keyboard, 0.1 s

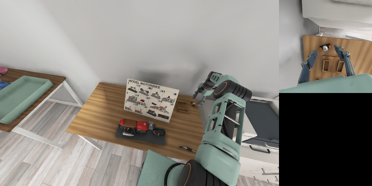R 532 733 542, 0 100 0, 15 0 -99, 74. Base. Camera 804, 0 76 65, 100 0 0

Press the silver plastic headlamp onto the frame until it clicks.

> f8 w1
